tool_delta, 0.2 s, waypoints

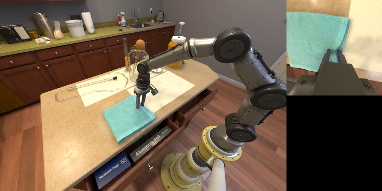R -19 465 400, -11 99 -9, 78 14 61, 25. Camera 497, 0 69 72, 100 0 0

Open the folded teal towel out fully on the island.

R501494500500500500493
